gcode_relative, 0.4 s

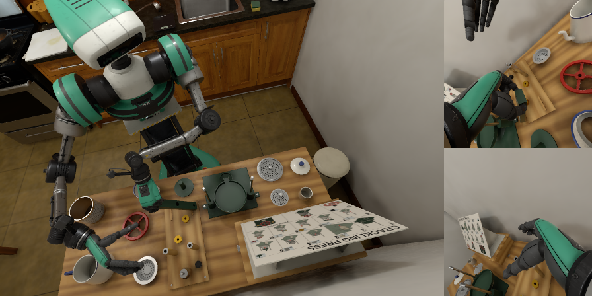R 589 -218 1104, 16 89 -43, 98 -18 1, 96, tips 15 -12 123, 21 106 124, 4 106 125, -13 107 122, -28 104 102. L 438 -152 966, 3 9 -100, -95 32 0, 18, tips 15 -24 124, 15 -69 125, 6 -45 62, -10 -43 56, -22 -42 51. Base. Camera 793 33 1762, -47 19 -86, 50 86 -9

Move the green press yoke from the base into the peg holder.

T2 G91 G1 X-12.1 Y-34.2 Z-36.5 A-5.9 B2.1 C-0.1 S2.8
